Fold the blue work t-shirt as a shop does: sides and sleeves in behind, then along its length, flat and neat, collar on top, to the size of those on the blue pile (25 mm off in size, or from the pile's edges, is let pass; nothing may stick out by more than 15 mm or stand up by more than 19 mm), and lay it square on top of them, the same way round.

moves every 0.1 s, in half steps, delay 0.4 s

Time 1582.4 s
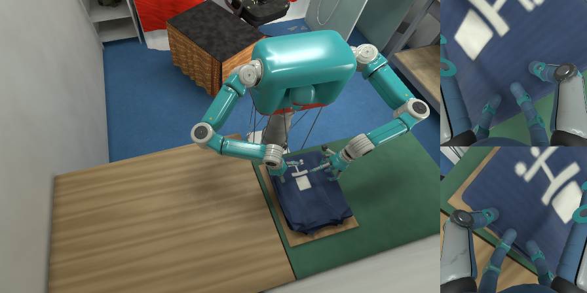C560 R567756365533594509527500404054t500466623i596500609m500534623r496500621e484716387 L618756363467594491473500596055t500535623i596500609m500466623r497500620e698704407

R496502513 L473504494
R499500508 L483500496
R501500506 L490498500
L494498501
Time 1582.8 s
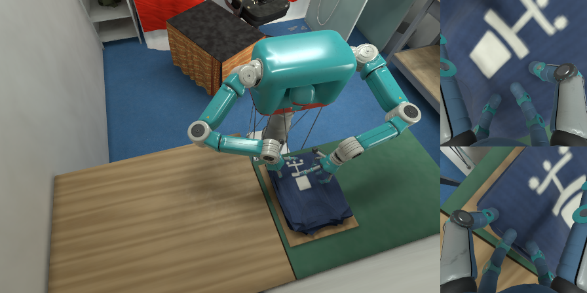C560 R565757370533594509527500404054t500466623i596500609m500534623r496500621e481716390 L608757361467594491473500596055t500535623i596500609m500466623r497500620e689705403

hold
hold
hold
R498498502 L500500502
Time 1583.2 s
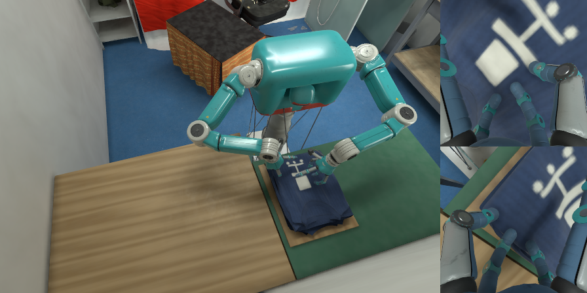C560 R565757372533594509527500404054t500466623i596500609m500534623r496500621e480717391 L605757360467594491473500596055t500535623i596500609m500466623r497500620e684706402

R498504502 L500504500
R500508502 L500508500
R500508502 L500508502
R500508500 L500508502
R500508500 L500508502
R500508502 L500508502
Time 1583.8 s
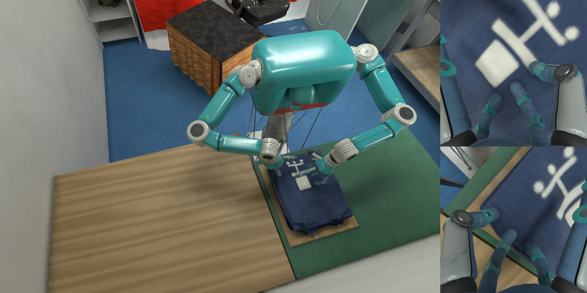C560 R565758372533594509527500404054t500466623i596500609m500534623r496500621e480717391 L605758360467594491473500596055t500535623i596500609m500466623r497500620e684706402

R498508502 L500508502
R498508502 L498508502
R500510502 L498508500
R500510502 L500508500
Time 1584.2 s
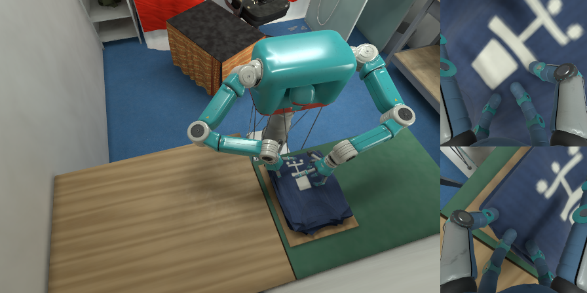C560 R565760371533594509527500404054t500466623i596500609m500534623r496500621e480718391 L605760360467594491473500596055t500535623i596500609m500466623r497500620e684708402

R498508502 L500508502e500498500
R498508500 L500508502
R500508500 L500508500
R500510502 L500510502
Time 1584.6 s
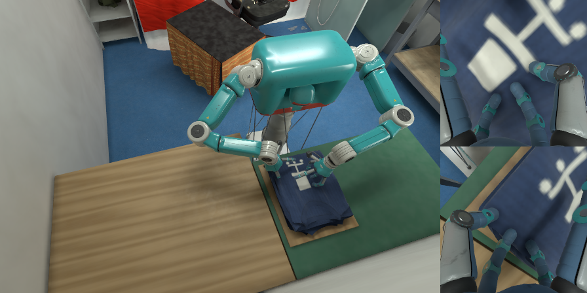C560 R565763372533594509527500404054t500466623i596500609m500534623r496500621e480720392 L605763360467594491473500596055t500535623i596500609m500466623r497500620e684709402

R500510502 L500510502500502498500
R500510502500502500500 L500510502
R500498500500500500500 L500498500500500500500
hold
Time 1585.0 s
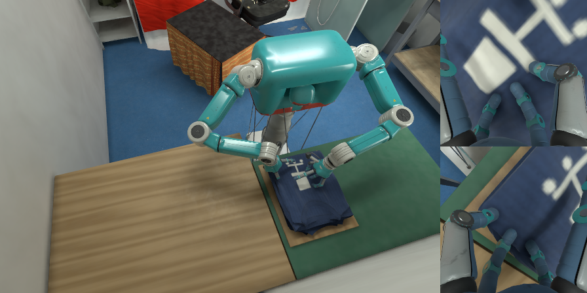C560 R565765371533594509527500404054t500466623i596500609m500533623r497500621e480720392 L605765360467594491473500596055t500535623i596500609m500466623r497500620e684709403

R500500502
Rm500502501 L500500502
hold
hold
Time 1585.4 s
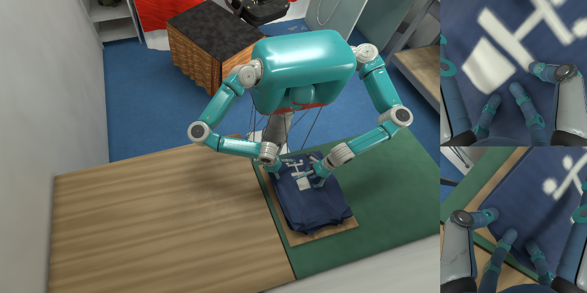C560 R565765371533594508526499404053t500466623i596500609m500533622r497500620e480721392 L605765360467594491474500596055t500534623i596500609m500466623r498500620e684710403

L500500502
hold
hold
hold
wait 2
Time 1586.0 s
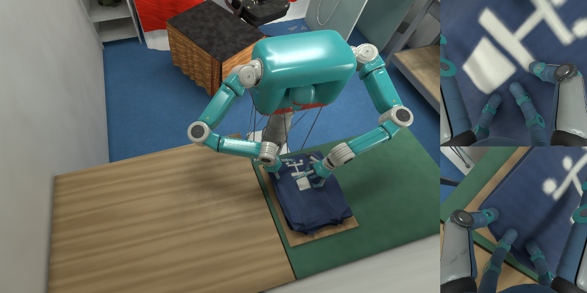C560 R565765371533594508527499404054t500466623i596500609m500533622r497500620e480721393 L605765360467594491474500596055t500535623i596500609m500466623r498500620e684710403

hold
R500498502 L500498502
R500490502 L500490502
R500482502 L500482502
R500476502 L500476502
R500474502 L500474500
R500474500 L500474500
R500476500 L498476502
L498484502
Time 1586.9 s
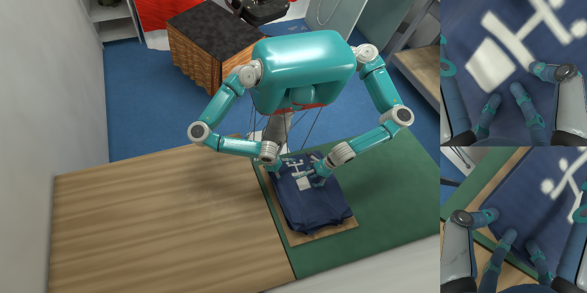C560 R565763372533594509526500404055t500466623i596500609m500534623r497500621e480720392 L605763360467594491474500597055t500535623i596500609m500466623r497500620e684709402

R500494502
hold
hold
R504496499 L502496498
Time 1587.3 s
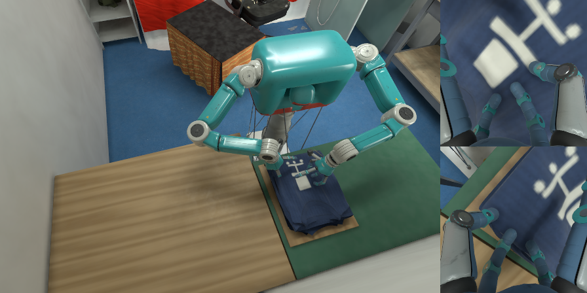C560 R565758371533594509527500404055t500466623i596500609m500534623r496500621e480718391 L605759360467594491474500596055t500535623i596500609m500466623r497500620e684706402

R510492499 L505492491
R521488495 L509488478
R533486491 L513486468
R541490490 L514488461
R543494490 L516494459
R541498490 L516498459
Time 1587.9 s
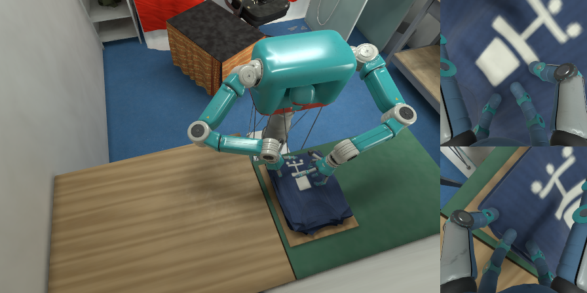C560 R566758371533594509527500404055t500466623i596500609m500534623r496500621e481717390 L605758359467594491474500597055t500535623i596500609m500466623r497500620e684706402

R539502490 L516500461
R533504491 L511502468
R523504494 L509504476
R514500498 L506502487
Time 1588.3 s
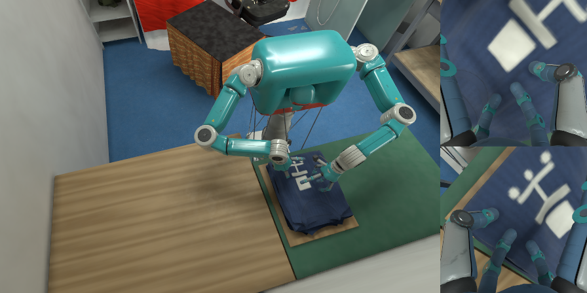C560 R574756369533594509527500404055t500466623i596500609m500534623r496500621e489718385 L609756350467594491474500597055t500535623i596500609m500466623r497500620e682705401

hold
hold
hold
R500500502 L498500502
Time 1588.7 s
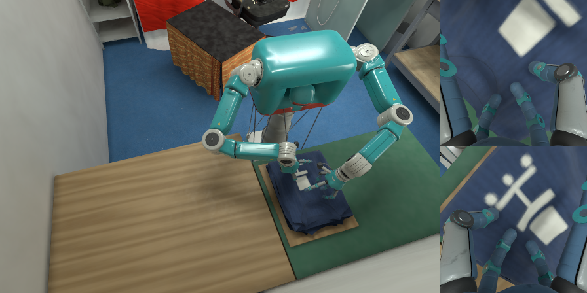C560 R582757366533594509527500404055t500466623i596500609m500534623r496500621e496720382 L612757343467594491474500597055t500535623i596500609m500466623r497500620e679705400

R500506502 L498504502
R498508502 L498508502
R498508502 L500508500
R500508502 L500508502
R500508502 L500508502
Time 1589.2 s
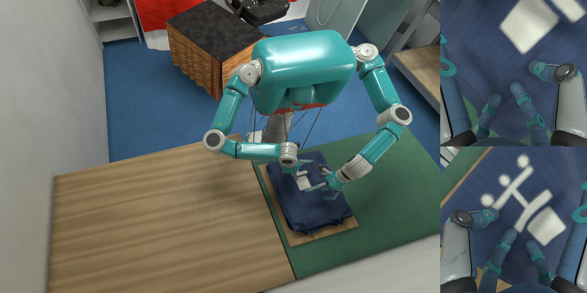C560 R582758366533594509527500404055t500466623i596500609m500534623r496500621e496720382 L612758342467594491474500597055t500535623i596500609m500466623r497500620e679705400

R498508500 L500508502
R498510500 L500508502
R500510502 L498508502
R500508502 L498508502
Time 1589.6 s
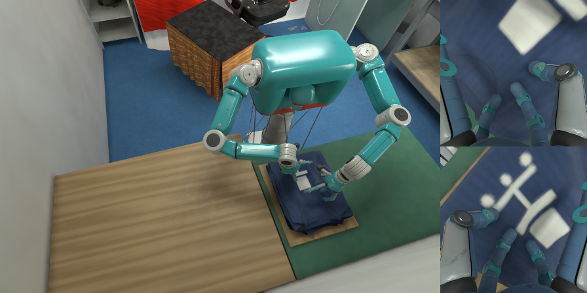C560 R582760366533594509527500404055t500466623i596500609m500534623r496500621e496721382 L612760342467594491474500596055t500535623i596500609m500466623r497500620e678706401

R500508502 L500508502
R500508502 L500508502
R498508502 L498508502
R498508502 L498508500500498500500
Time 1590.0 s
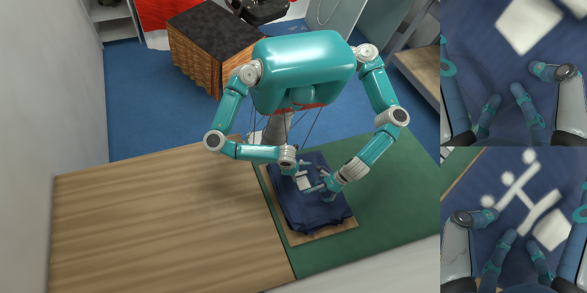C560 R582763366533594509527500404055t500466623i596500609m500534623r496500621e496722383 L612762342467594491474500596055t500535623i596500609m500466623r497500620e678708401

R498510502 L500508500
R500512502 L500508502
R500512502 L500506502
R500496502 L500496500
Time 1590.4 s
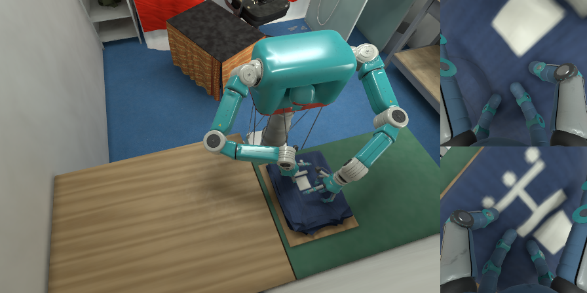C560 R582765366533594509527500404055t500466623i596500609m500534623r497500621e496723383 L612765342467594491474500596055t500535623i596500609m500466623r497500620e677709401

hold
hold
R498500502
hold
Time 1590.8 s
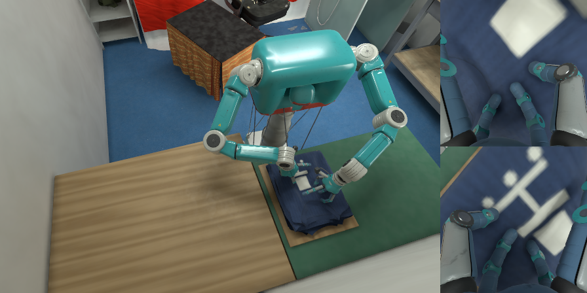C560 R582766366534594509526499404054t500466623i596500609m500534623r498500620e496724384 L612766343467594490473500596055t500534623i596500609m500466623r497500620e677710401

hold
hold
hold
hold
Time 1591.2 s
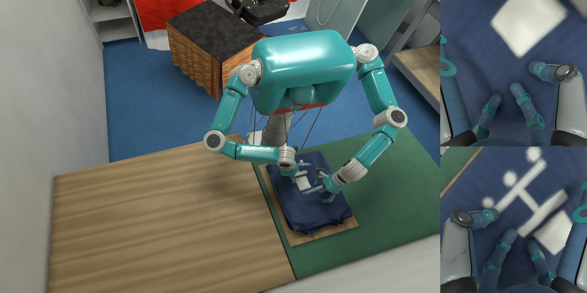C560 R582765366533594509527500404054t500466623i596500609m500534623r497500620e496724384 L612766342467594491473500596055t500535623i596500609m500466623r497500620e677710401

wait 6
L498498502
R500492502 L498488502
R500482502 L500478502
R500476502 L500474502
R500474502 L500474502
R500474502 L500474500
R500478502 L500474500
